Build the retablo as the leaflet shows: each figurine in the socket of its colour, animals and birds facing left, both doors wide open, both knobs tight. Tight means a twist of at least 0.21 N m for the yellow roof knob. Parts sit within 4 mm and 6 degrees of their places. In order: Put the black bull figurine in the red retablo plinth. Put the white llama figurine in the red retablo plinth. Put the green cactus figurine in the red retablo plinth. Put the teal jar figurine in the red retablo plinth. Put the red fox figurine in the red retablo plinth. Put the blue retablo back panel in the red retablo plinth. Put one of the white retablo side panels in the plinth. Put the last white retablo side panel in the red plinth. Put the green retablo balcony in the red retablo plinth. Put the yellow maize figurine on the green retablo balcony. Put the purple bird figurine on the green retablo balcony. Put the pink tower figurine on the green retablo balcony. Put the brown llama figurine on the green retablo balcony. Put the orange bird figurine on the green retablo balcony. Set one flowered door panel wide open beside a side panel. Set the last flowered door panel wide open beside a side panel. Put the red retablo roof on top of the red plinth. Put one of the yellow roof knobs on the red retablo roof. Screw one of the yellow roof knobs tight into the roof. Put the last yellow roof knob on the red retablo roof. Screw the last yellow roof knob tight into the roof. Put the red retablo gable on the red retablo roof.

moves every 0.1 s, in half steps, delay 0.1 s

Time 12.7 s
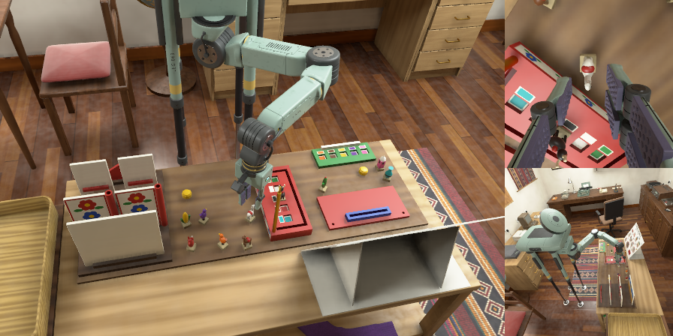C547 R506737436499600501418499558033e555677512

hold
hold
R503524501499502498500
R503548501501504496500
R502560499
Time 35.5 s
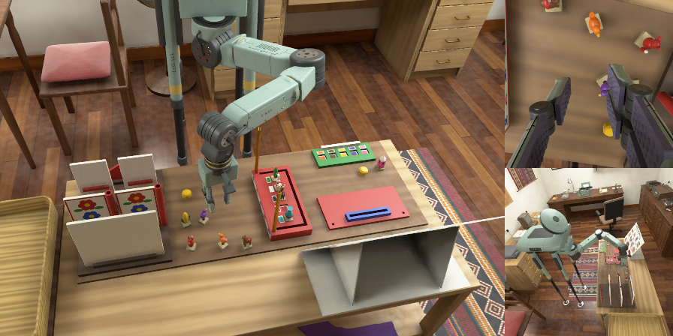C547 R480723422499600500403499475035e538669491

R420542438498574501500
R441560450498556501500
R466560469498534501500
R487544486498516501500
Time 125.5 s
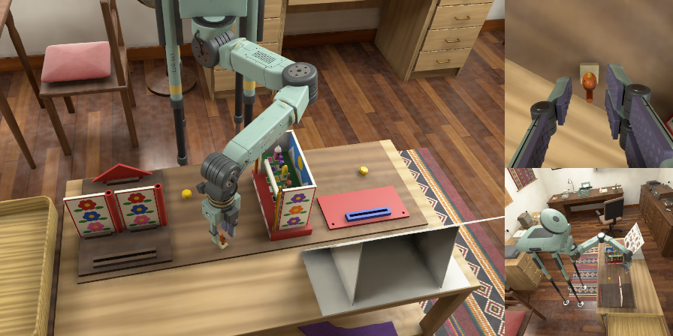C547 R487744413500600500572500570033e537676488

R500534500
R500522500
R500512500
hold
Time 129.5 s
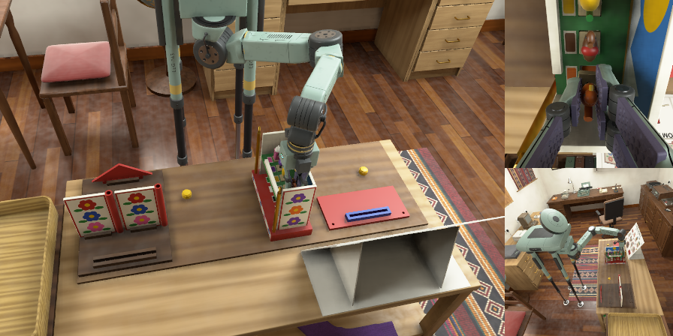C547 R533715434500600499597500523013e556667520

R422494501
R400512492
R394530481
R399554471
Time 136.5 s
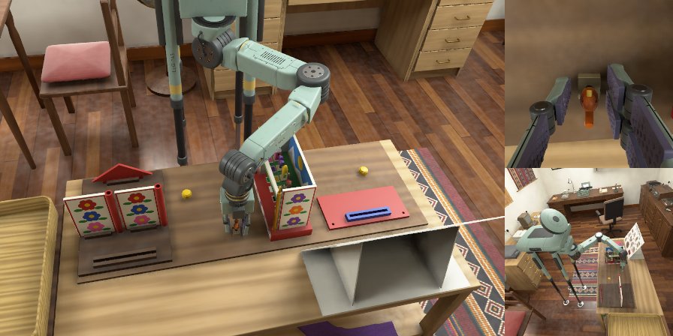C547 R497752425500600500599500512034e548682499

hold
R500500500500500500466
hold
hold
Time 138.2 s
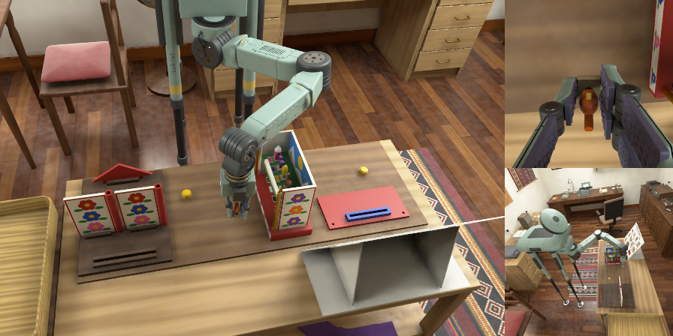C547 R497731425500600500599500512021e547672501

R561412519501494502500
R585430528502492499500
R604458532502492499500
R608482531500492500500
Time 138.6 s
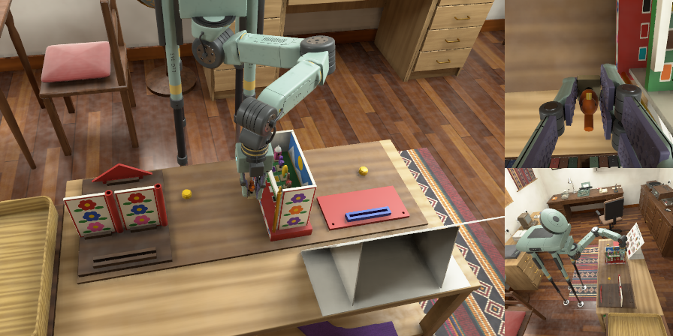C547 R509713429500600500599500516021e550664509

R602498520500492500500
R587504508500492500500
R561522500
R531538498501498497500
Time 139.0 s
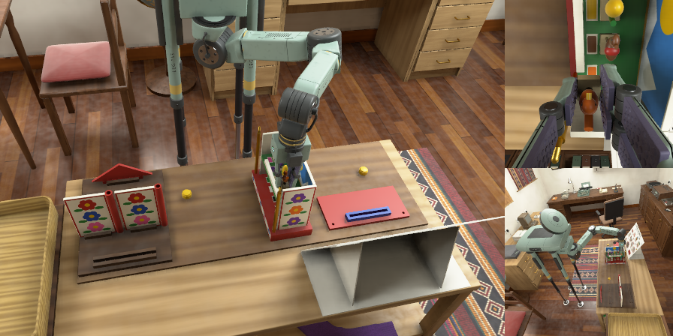C547 R529711434499600500598501522021e555665519

R512544498
R504536499
R500520500
hold
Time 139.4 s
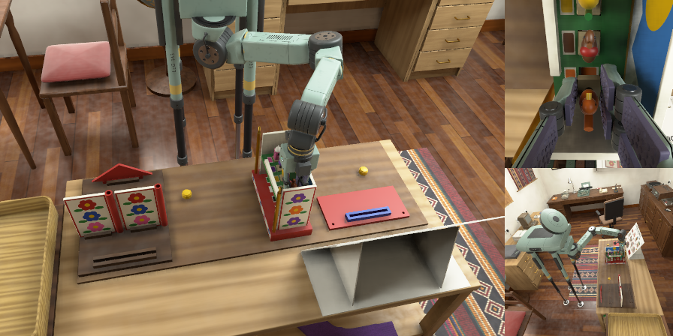C547 R534718433500600500597500523021e557668520

hold
hold
R500502500
R500508500
R500512500498500501500
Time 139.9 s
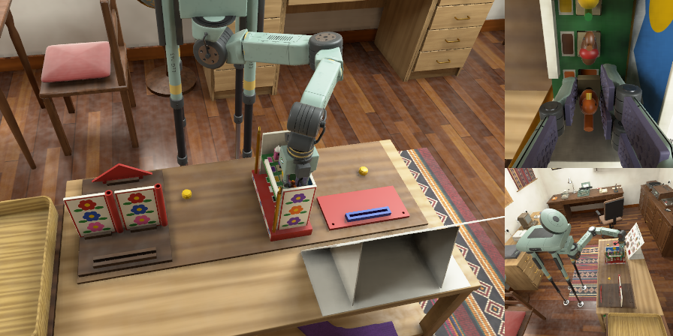C547 R533720433500600500597500523021e557669520

R500512500
R499510503
R499512503
R500512500
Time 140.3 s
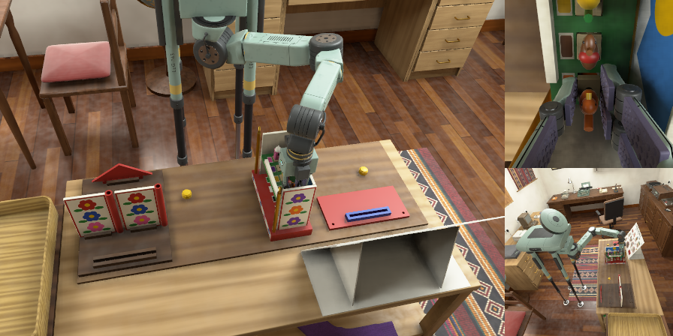C547 R533722433500600499597500523021e557670520

R499512498
R499512498
R500508500
hold
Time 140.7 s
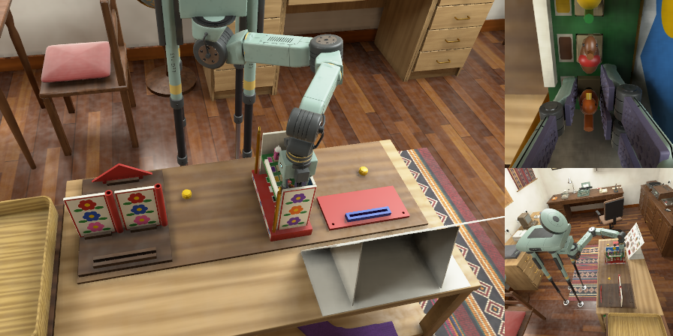C547 R533724433500600500597500523021e558671520

hold
R500502500500500500514
R500496500500500500506
R500482500
R500464500
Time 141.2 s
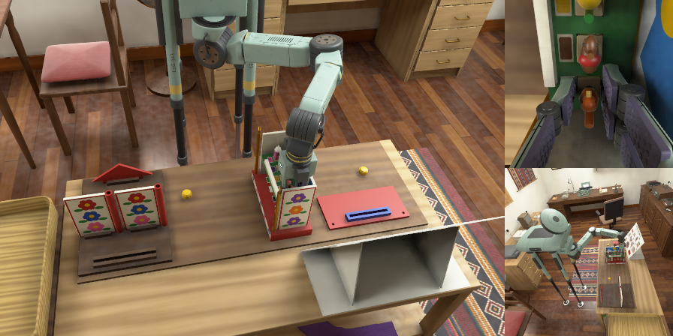C547 R533723433500600500597500523028e557670520

R498438501500498500500
R494418500500492500500
R476426498500474500500
R456448494501454502500
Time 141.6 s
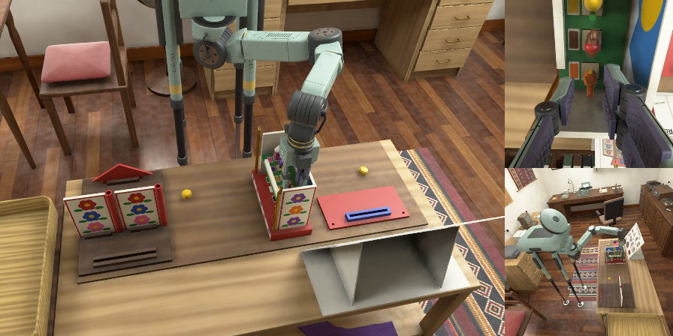C547 R532710433500600499596500527028e556665520

R433474489503430501500
R415490485503410501500
R405498481503402503500
R404500480501398504500
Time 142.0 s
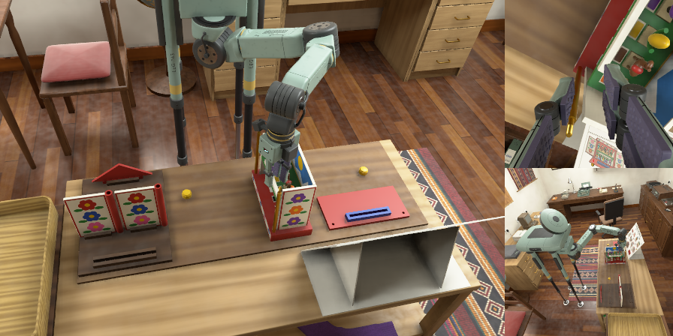C547 R515705430499600501562500578028e550657513

R404500480501396504500e468482460
R408500478499398504505e471494459
R404500478499396504500e472506455
R408500476499398504500e469506453
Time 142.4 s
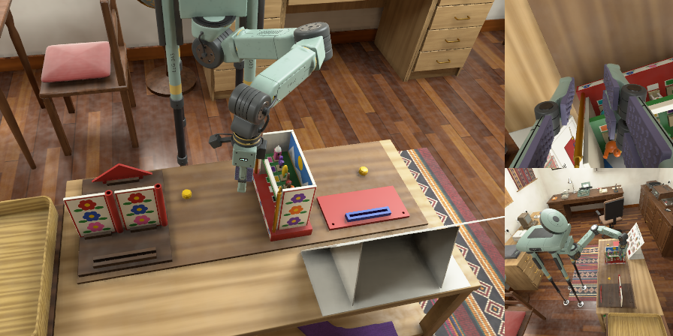C547 R498705426497600500503501600028e544654506

R405502475499396504500e466514450
R407500474497396503500e461504452
R406500477497396503500e457502453
R406498479497396503500e450498453
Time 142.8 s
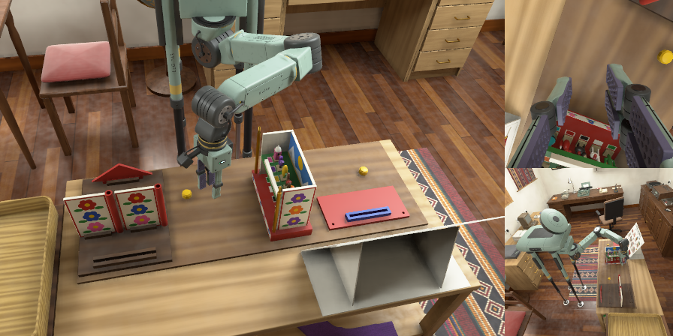C547 R478705421496600496434501575033e537656496

R407500481497400503500e448504452
R405500481496398501500e439502451
R403500482496396501500e430490454
R406500483496398501500e428498455
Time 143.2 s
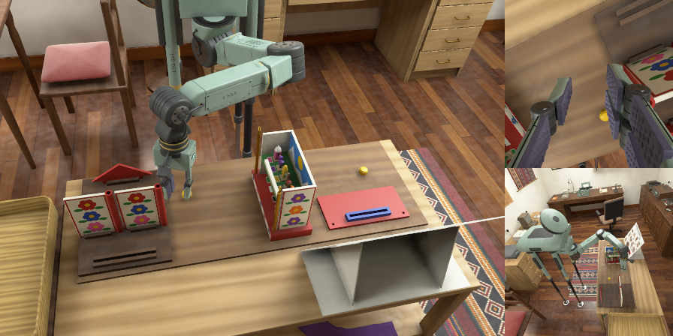C547 R458705417499600492401500511033e525656485

R406498490496398501500e421500455
R405500494496398501500e415492461
R403500495496396499500e405482469
R403500499497396499500
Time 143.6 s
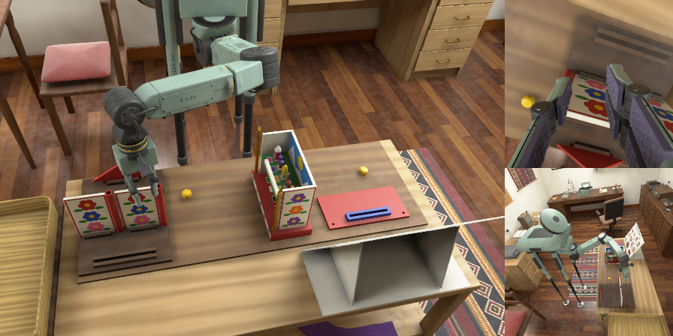C547 R436705415506599492425500434033e503653475

R405500507497398499500
R407498512497400499500
R412498515497404499500
R421500516499414498500
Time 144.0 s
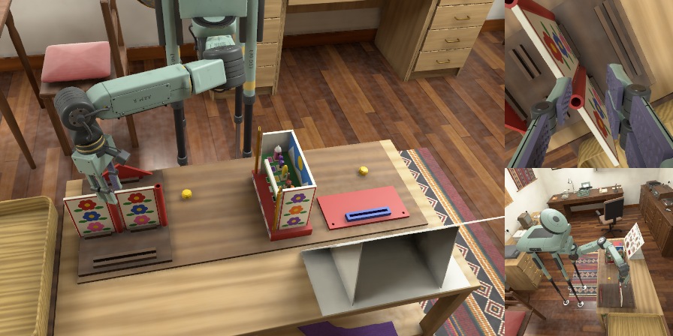C547 R418705417511599497479500402033e487652472

R439506514499434498500
R460508512500456500500
R481506506500478500500
R496502501
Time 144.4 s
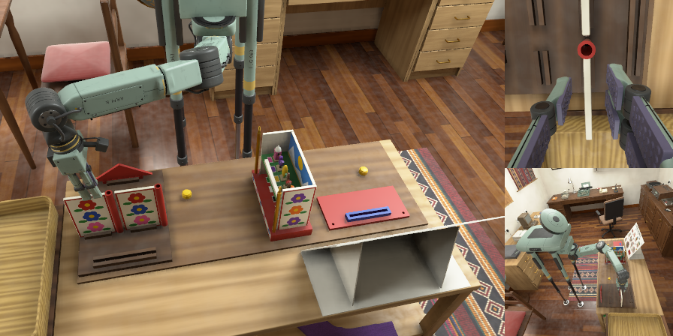C547 R407706419513599503521500402033e473652471

hold
hold
R500532500501502502500
R500564500
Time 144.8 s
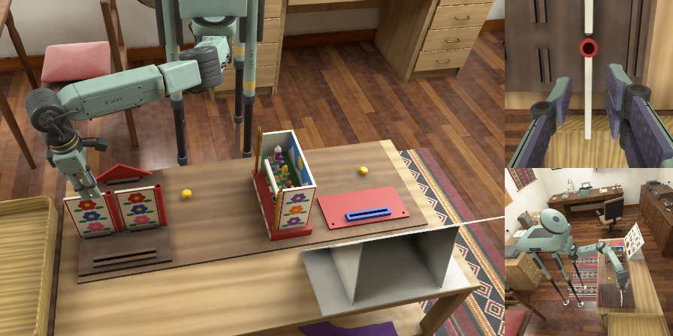C547 R407706419513599502522500402033e473652470

R500580500500502500500
R500574500
R500560500
R500548500
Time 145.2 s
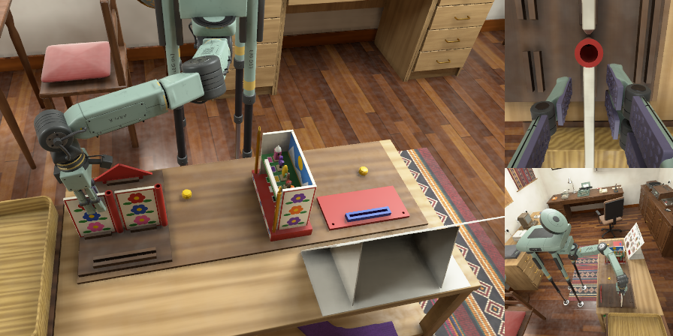C547 R407722420513599503521500402033e475658468

R498528501
R498516501
hold
hold
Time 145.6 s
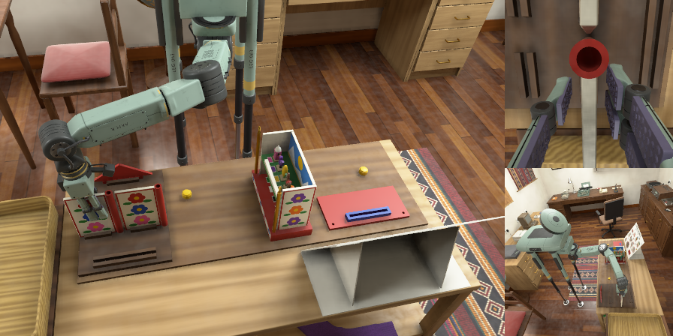C547 R407727420512599503521500402033e475661467

R502500499500500500468
hold
R500500500
hold
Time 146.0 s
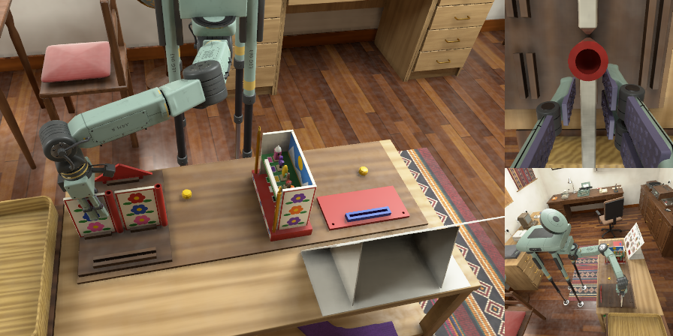C547 R407727420512599502521500402017e475661467

hold
hold
hold
hold
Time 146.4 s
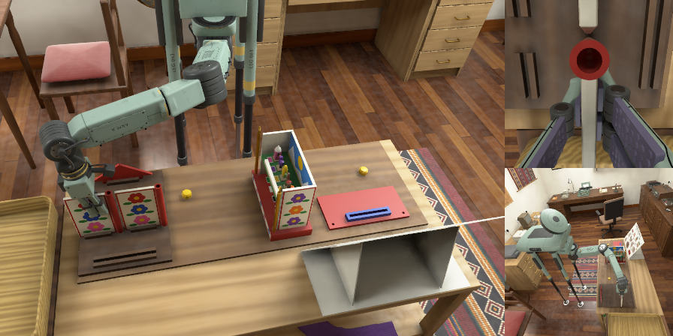C547 R407727420512599502521500402008e475661467

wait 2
R500486500
R501466502
R501438508500502500500
R502414518500506500500
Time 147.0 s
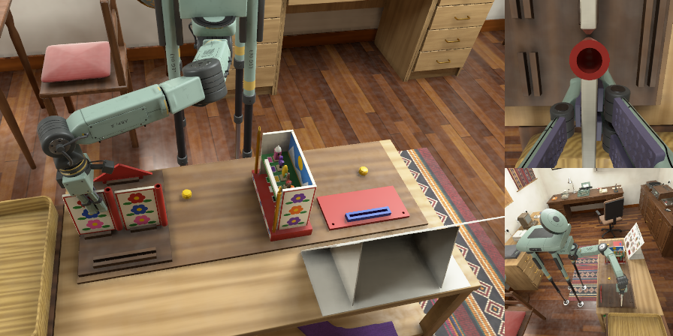C547 R407723420512599502521500402008e475660468

R506398542500514500500
R514400567500522500500
R531404580500528500500
R547406588502534499500e573460528
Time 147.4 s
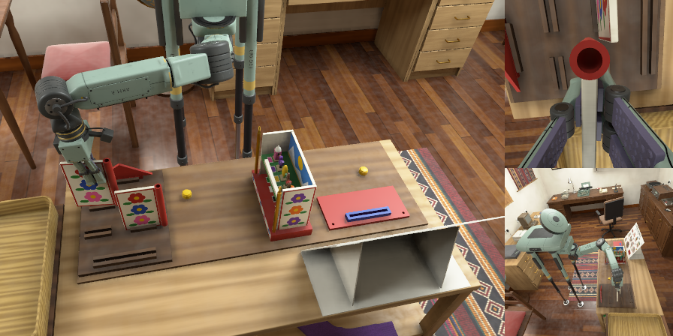C547 R409703430512599500509499400008e479649472

R562410583504534499500e580480524
R574410576504534499500e582478531
R585412570504536499500e584472543
R591420564502536499500e586478547
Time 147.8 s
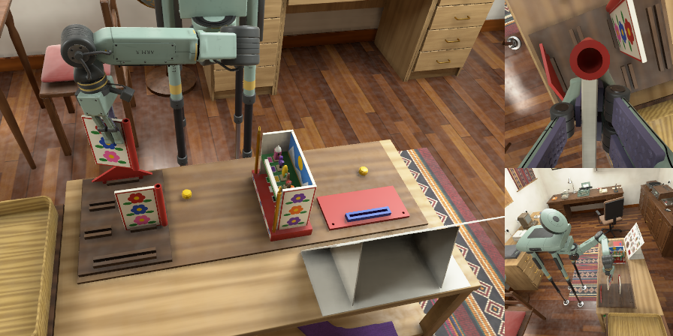C547 R422684447512599497484499401008e496641479

R600446557501538497500e591494545
R609468554501540497500e599512544
R614488550504540499500e605526547
R613496546504538499500e601528557
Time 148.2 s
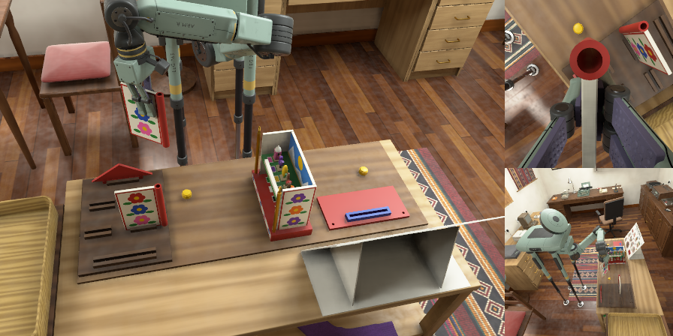C547 R443673459511599493458498409008e516639489

R617500545502540499500
R617500545502540499500e596538573
R614502544501540497500e590520596
R614502544501540497500e583506622
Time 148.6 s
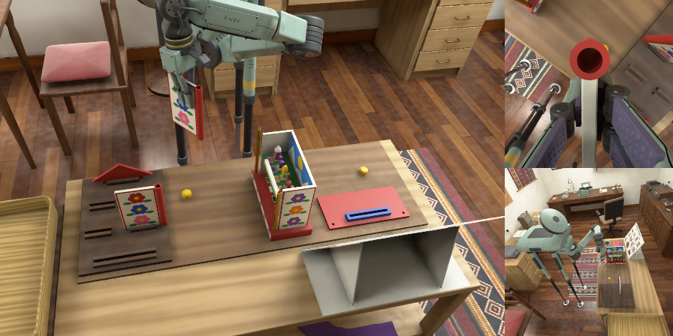C547 R467673468509599491434499425008e537647502

R613500546502540499500e575508633
R614500550502540499500e564512641
R605500549502538499500e548510642
R592500547502534499500e530506633
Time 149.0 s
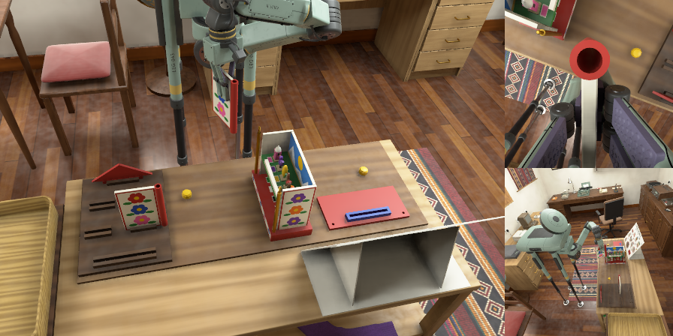C547 R490673478506599488415499447008e553649529

R567500536500526500500e514502605
R542500526500516500500e503496573
R518500511e497492535
hold
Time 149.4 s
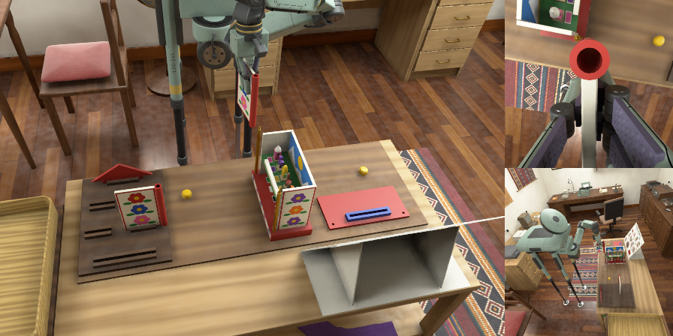C547 R503673485504599488408499462008e557650551

R500500500
hold
hold
R504498499
R510498499502502499500
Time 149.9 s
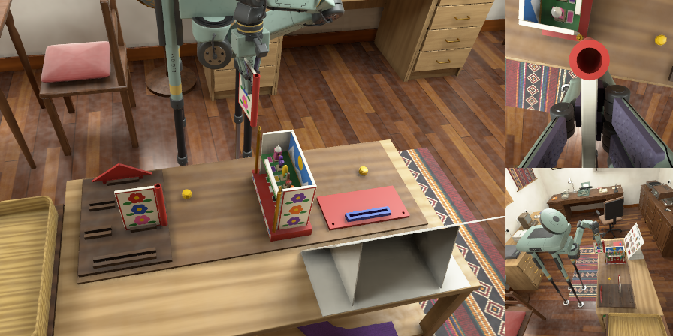C547 R503674485504599488408499462008e557650553

R512498498
R512500498
R513500500
R513500500
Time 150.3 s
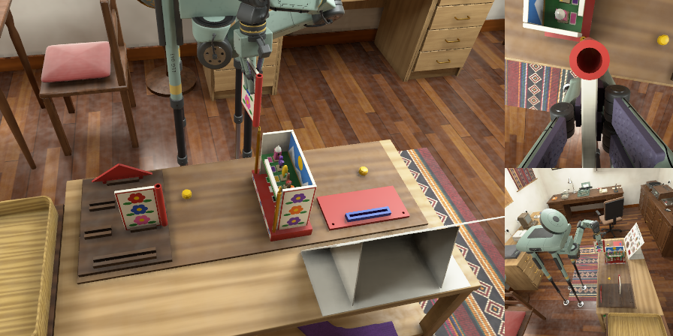C547 R505673485504599489407500463008e557650553

R508502499
R506506498
R502510499
R501510502
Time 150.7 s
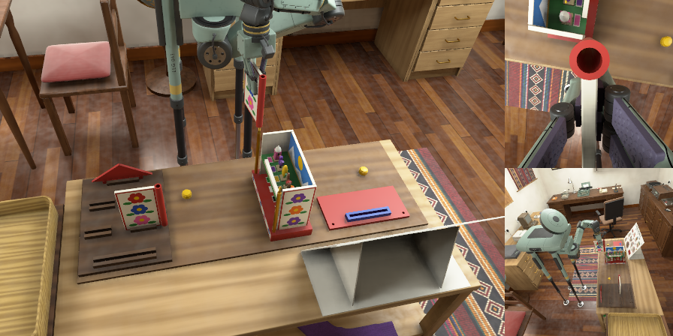C547 R507674484505599489407500462008e558651554

R501510502
R500510500
R500512500
R500512500
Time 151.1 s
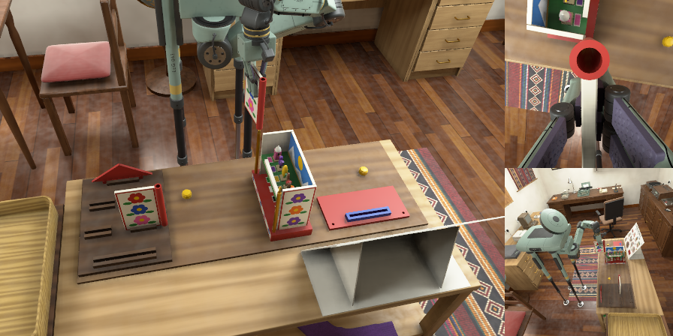C547 R507676485504599489407500462008e558653554

R500512500
R500512500
R500510500
R500510500
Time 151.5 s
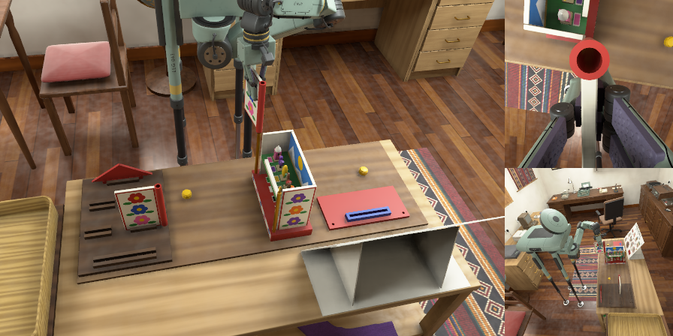C547 R507679485505599489407500462008e559654554

R500510500
R500510500e498494513
R500508500e497490516
hold
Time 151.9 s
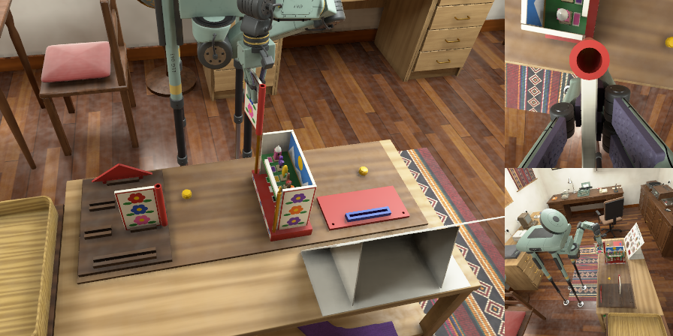C547 R507681484504599489407500462008e559654555

hold
R500508500
R500520500
R500542500
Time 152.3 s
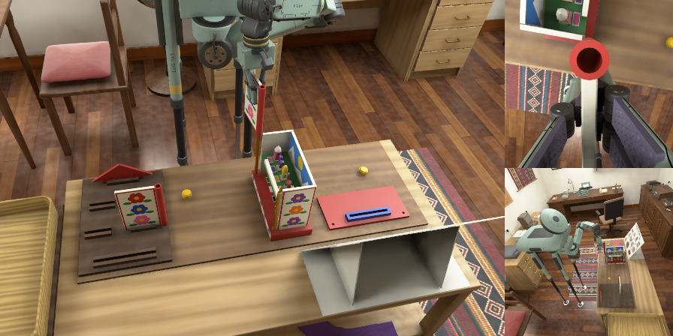C547 R507682484504599489407500463008e559654556

R501564502
R501584502
R501598502
R500600500500500500500
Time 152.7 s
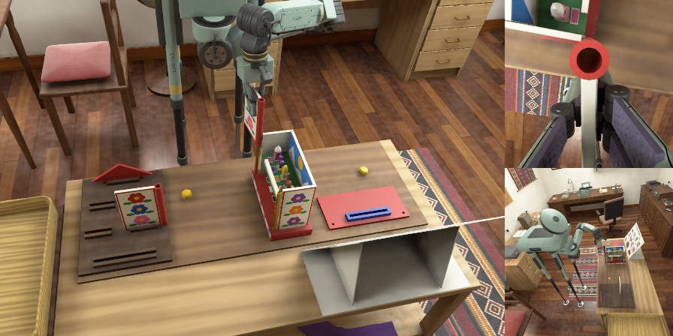C547 R507695485505599488407500462008e561659558

R500596500
R500582500
R501564502
R501546502
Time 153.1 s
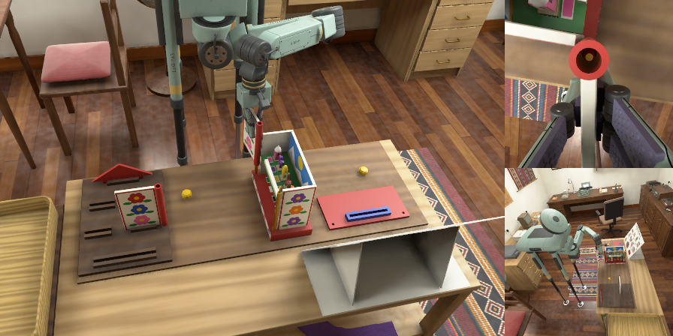C547 R507715485505599489407500462008e563668559

R500532500
R500518500
R500510500
hold
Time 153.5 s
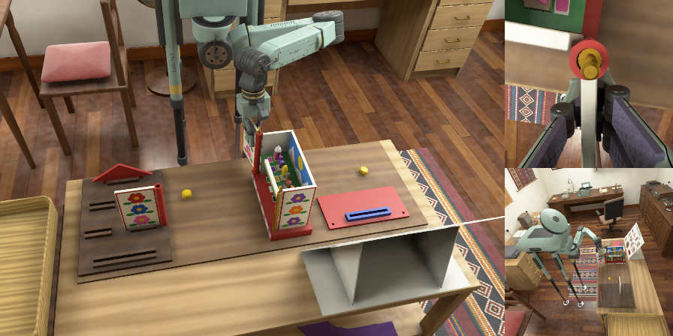C547 R507722485504599488407500463008e564672559

hold
R500502500500500500514
R500500500
hold
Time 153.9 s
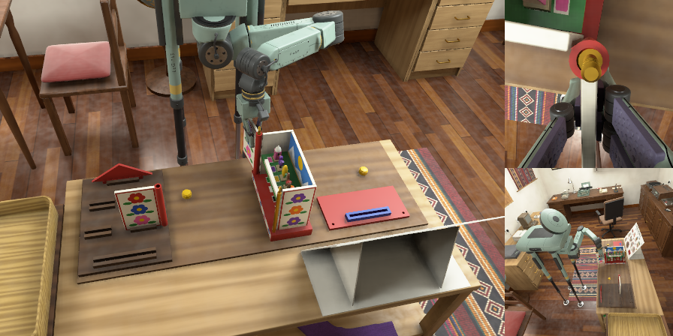C547 R507723485505599488407500462010e564672559

hold
hold
hold
R500498500
R500486500
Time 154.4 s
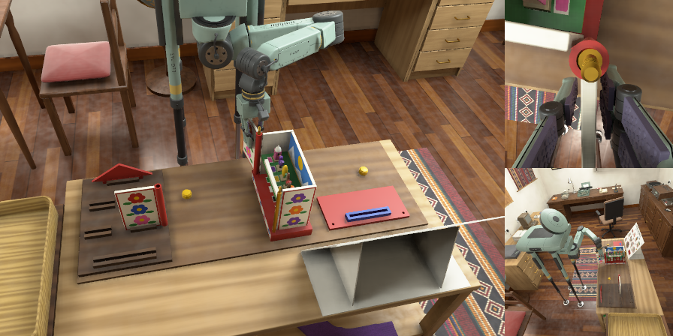C547 R507723485505599488407500462022e564672559

R500468500
R500440500e497480499
R500420500
R497416499500498500500
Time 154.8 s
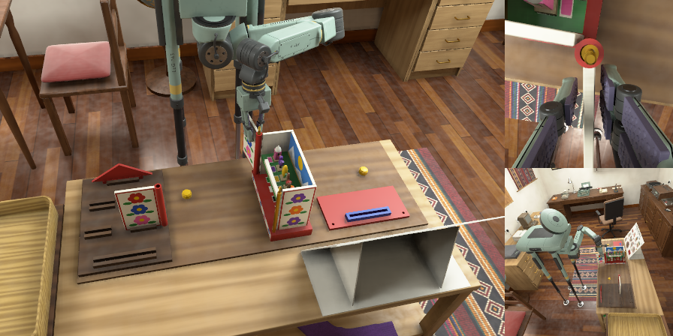C547 R507714485505599488407500462022e563669559

R492426494500496500500
R474454479500486500500
R455480460500474500500
R432494443502460499500e470430405
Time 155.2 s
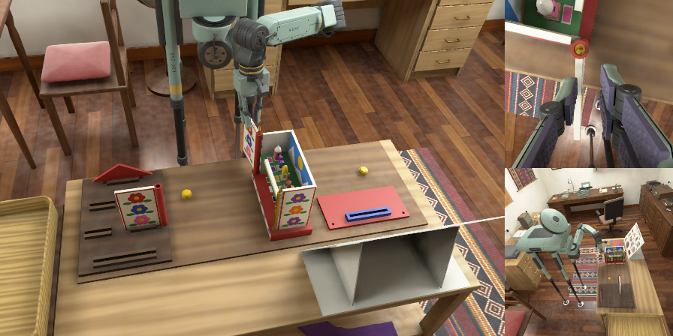C547 R504701482505599488410500456022e561660556

R417498429500452500510e463448373
R409500423498448501500e460480351
R408502421498448501500e453500347
R406502422500446500500e439496356
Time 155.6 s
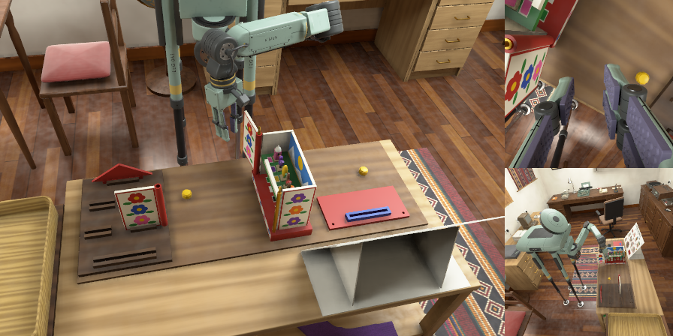C547 R487701467509599491431500428031e554650531

R407500424498446501500e427496371
R406500422498446501500e420498381
R406500422498448501500e411490399
R406502422497446499500e403482412
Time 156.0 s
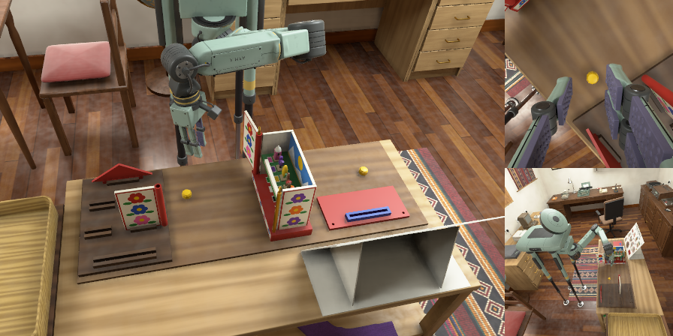C547 R467701451512599496463501407032e539649503

R407500424497446499500
R409500423498448501500
R411502424498450501500
R426510436498458501500
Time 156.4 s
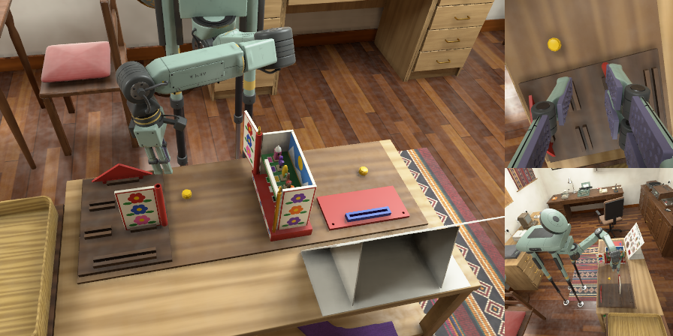C547 R447701435514599501501501400032e517646485

R444518452496466501500
R469526470496480501500
R487530486498492501500
R496522495498498501500
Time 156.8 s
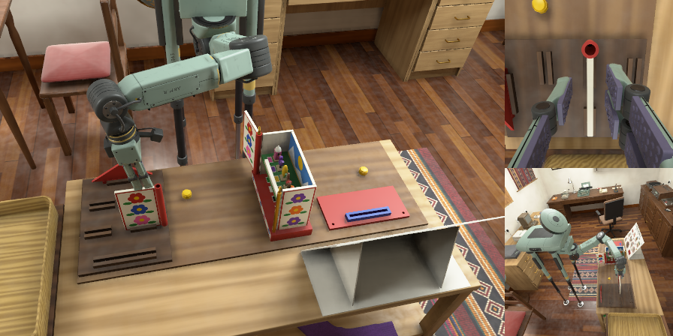C547 R437705426513599503522500402032e503648477

hold
hold
hold
R503530501501500502500
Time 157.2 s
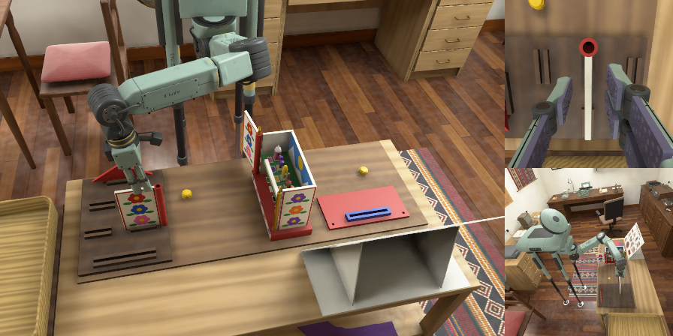C547 R437706426513599503522500402032e502649477

R503560501501502502500
R503578501
R500572500
R500560500
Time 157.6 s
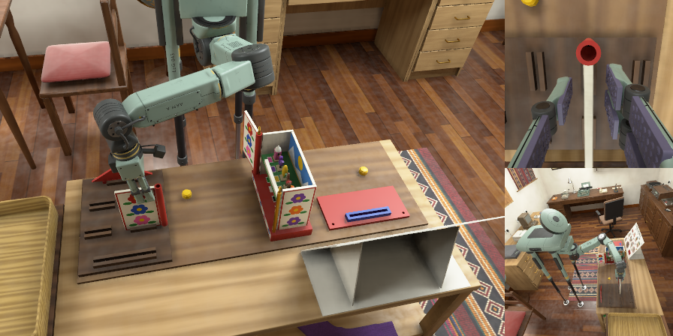C547 R437718426512599503521500402032e504653475

R498544501e506526492
R500526500
R500514500
hold
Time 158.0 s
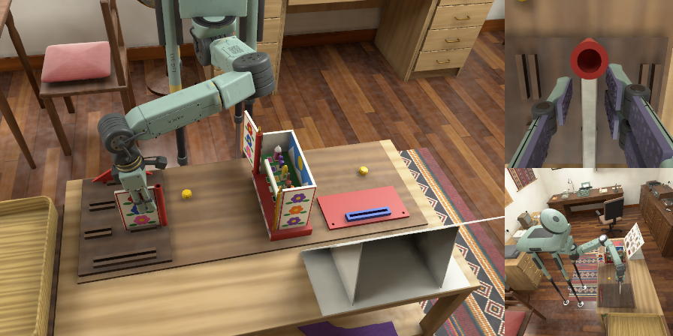C547 R437727426512599503521500402032e505658473

hold
R500500500500500500468
hold
hold
